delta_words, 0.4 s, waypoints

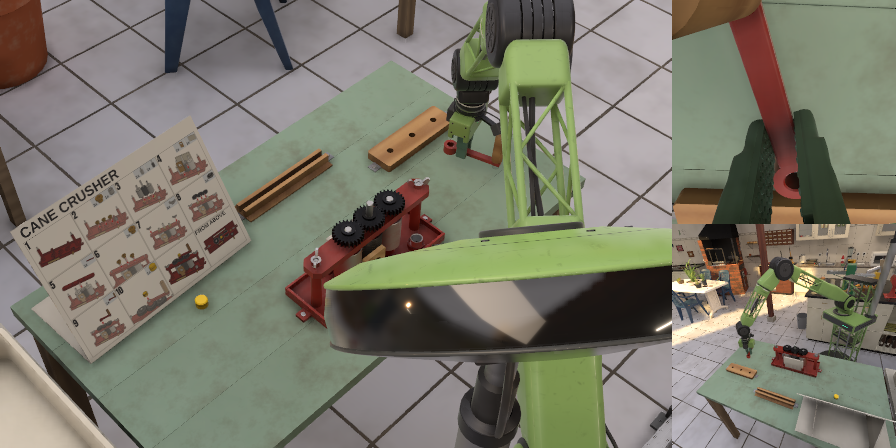R 295 1453 1521, 0 100 0, -47 0 -88, 15. Base. Camera 1499, 0 74 67, 100 -1 0

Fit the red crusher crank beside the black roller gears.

R left 64 up 91 near 85 ccw 23 close 9 B500500500
